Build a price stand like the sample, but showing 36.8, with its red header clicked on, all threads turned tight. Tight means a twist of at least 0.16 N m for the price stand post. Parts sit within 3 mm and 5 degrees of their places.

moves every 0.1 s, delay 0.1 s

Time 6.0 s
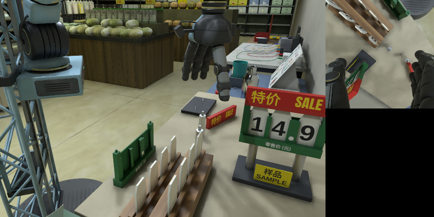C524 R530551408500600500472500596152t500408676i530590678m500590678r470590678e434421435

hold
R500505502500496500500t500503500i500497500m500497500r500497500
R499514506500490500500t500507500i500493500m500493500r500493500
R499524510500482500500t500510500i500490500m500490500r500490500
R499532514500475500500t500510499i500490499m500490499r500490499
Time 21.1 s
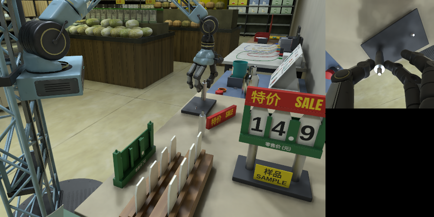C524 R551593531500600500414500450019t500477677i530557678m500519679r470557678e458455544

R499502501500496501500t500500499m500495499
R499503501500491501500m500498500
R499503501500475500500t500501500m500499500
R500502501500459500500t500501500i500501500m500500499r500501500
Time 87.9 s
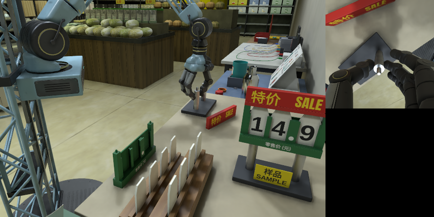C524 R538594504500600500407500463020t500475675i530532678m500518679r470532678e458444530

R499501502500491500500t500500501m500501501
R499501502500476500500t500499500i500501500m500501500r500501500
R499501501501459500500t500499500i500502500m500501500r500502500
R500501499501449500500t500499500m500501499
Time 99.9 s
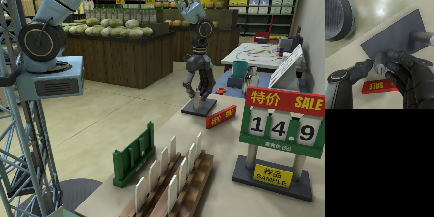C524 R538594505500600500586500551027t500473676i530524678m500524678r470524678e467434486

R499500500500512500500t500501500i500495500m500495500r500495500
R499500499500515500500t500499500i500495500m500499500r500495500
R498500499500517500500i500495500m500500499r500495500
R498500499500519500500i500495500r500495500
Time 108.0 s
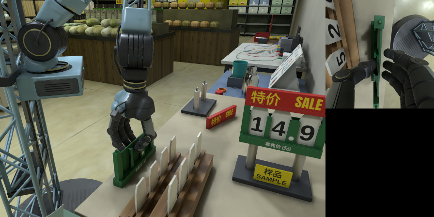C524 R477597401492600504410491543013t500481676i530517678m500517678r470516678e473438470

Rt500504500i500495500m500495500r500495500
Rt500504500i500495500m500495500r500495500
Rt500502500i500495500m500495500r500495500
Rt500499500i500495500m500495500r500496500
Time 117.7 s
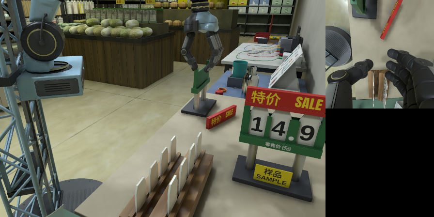C524 R534551460509599495591489459030t500472676i530526678m500525678r470525678e435415481

R487513438
R487514438
R487516439
R488516439
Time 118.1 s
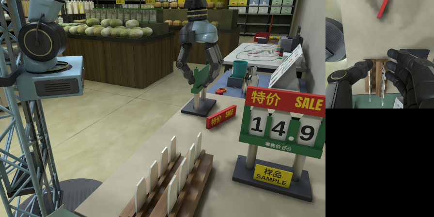C524 R528557432510599496591489460030t500472676i530526678m500525678r470525678e438417473

R488518440500499499500
R488519440
R488520442
R490520446
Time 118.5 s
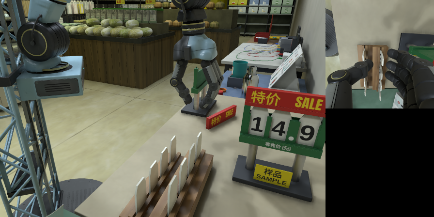C524 R523565406511599496591489460030t500472676i530526678m500525678r470525678e445420462

R491520454
R492519462
R494518474
R496516483
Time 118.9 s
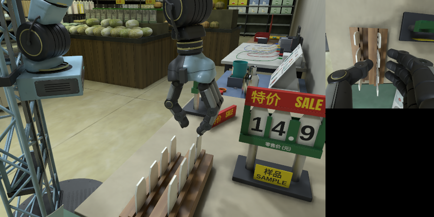C524 R519573387511599496591489460030t500472676i530526678m500525678r470525678e452425450

R498509492
R500503498
hold
hold
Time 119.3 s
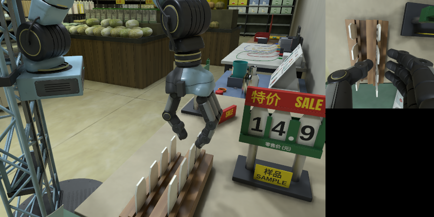C524 R518577382511599496591488460030t500472676i530526678m500525678r470525678e454428447

R500506499
R499512499
R500518499500499500500
R500519500
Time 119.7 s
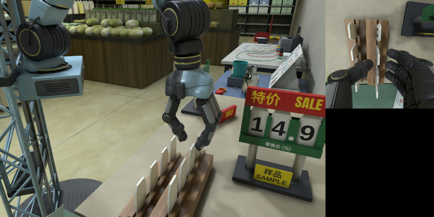C524 R518580382511599496591488460030t500472676i530526678m500525678r470525678e455429446

R500516500
R500511500
R499506500
hold
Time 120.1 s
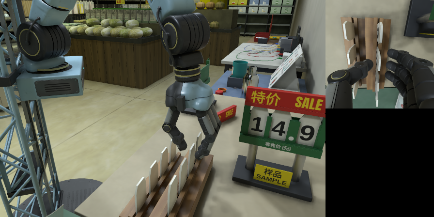C524 R518586382511599496591488461030t500472676i530526678m500525678r470525678e458432443

R500500500
hold
Rt500510500m500491500
Rt500517499m500489499
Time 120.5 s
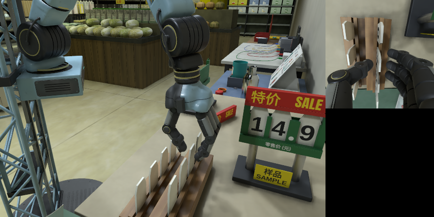C524 R518587382511599496591488461030t500472676i530526678m500525678r470525678e459432443

Rm500489499
Rm500488497
Rm500490498
Rt500503499m500490497
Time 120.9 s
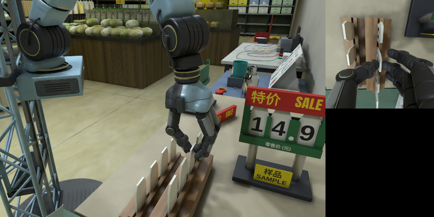C524 R518587382511599496591488461003t500487675i530526678m500513677r470525678e459432443

Rt500505499m500487496
Rt500508498m500486495
Rt500510497m500485494
Rt500512496m500484492
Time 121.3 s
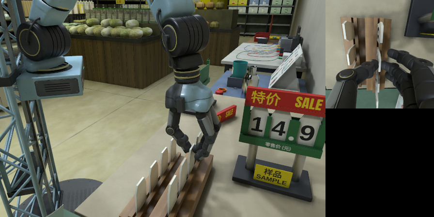C524 R518587382511599496591488461000t500487676i530526678m500510677r470525678e458432443

Rt500514494
hold
hold
R500493500
R500484501
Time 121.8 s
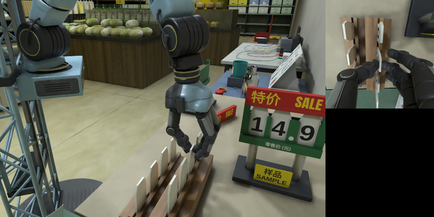C524 R518587382511599496591488461000t500488676i530526678m500511677r470525678e458432443

R500472501
R500464503
R501453507
R502446513e474480527
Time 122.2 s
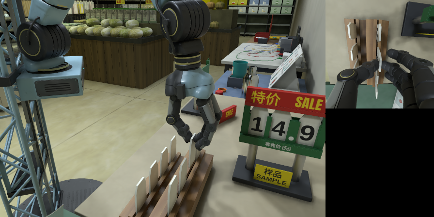C524 R518577382511599496591488461000t500488676i530526678m500511677r470525678e453427447

R504442522499501500500e471479530
R507443531
R509447539
R510453546
